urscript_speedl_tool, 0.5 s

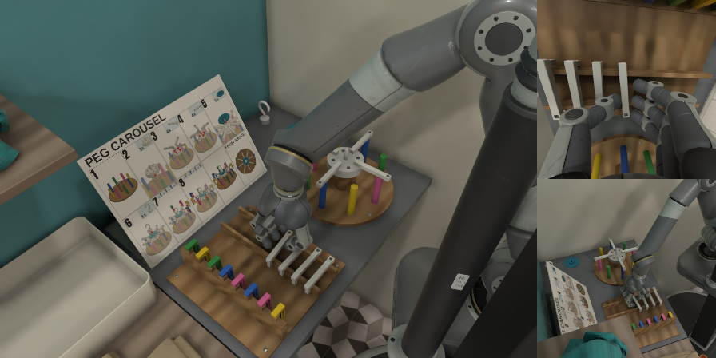R 0 802 599, -8 99 7, -76 -10 64, 17, tips 0 -21 175, 30 19 178, 0 19 178, -30 20 178. Base. Camera 847, -3 71 70, 100 4 0

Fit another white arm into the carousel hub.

speedl(in_tool([0.000, 0.000, 0.000, 0.00, 0.00, 0.00]), a=5)
rq_move(255)
set_thumb([0.000, 0.012, -0.004])
set_index([0.000, -0.011, -0.002])
set_middle([0.000, -0.011, -0.002])
set_ring([0.000, -0.012, -0.003])
set_base([0.000, 0.000, 0.000])
